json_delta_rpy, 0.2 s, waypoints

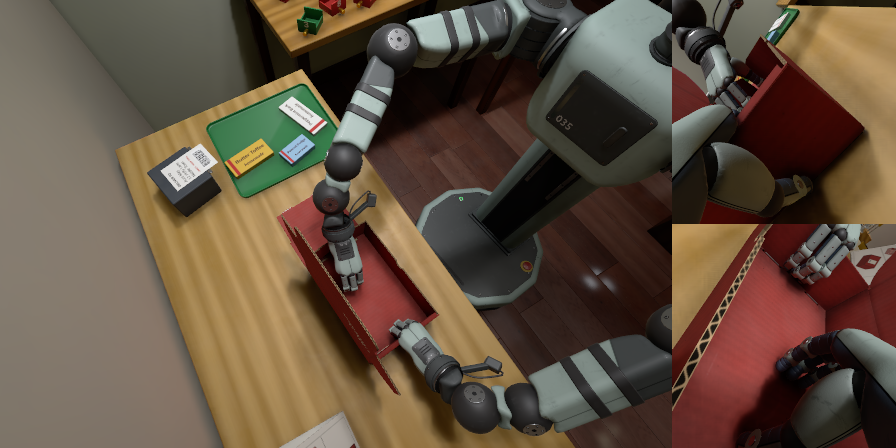R 600 -84 14, 0 1 -100, 33 94 1, 59, tips 12 2 104, 18 72 105, 4 75 105, -10 76 102. L 587 98 17, 0 -25 -97, 0 97 -25, 7, tips 12 -28 104, 17 -47 104, 3 -48 103, -11 -50 101. Base. Camera 731 77 759, -20 -33 -92, -82 57 -3

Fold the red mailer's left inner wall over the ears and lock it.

{"right": {"position": {"x": -1.4, "y": -1.9, "z": -12.0}, "rotation": {"roll": -0.2, "pitch": 0.5, "yaw": 0.0}, "grip": 0.72, "thumb": {"thumb_x": 0.0, "thumb_y": 2.0, "thumb_z": 0.0}, "index": {"index_x": -0.6, "index_y": 1.9, "index_z": 0.1}, "middle": {"middle_x": 0.2, "middle_y": 0.2, "middle_z": 0.2}, "ring": {"ring_x": 0.1, "ring_y": -0.4, "ring_z": 0.0}}, "left": {"position": {"x": 1.5, "y": -0.9, "z": 2.9}, "rotation": {"roll": 1.0, "pitch": -0.4, "yaw": 0.5}, "grip": 0.07, "thumb": {"thumb_x": -0.1, "thumb_y": 0.0, "thumb_z": -0.2}, "index": {"index_x": 0.6, "index_y": 0.4, "index_z": -0.1}, "middle": {"middle_x": 1.3, "middle_y": 0.2, "middle_z": -0.3}, "ring": {"ring_x": -0.2, "ring_y": -0.3, "ring_z": -0.1}}, "base": {"forward": 0.2, "left": 0.1, "turn_left": 0.0}}
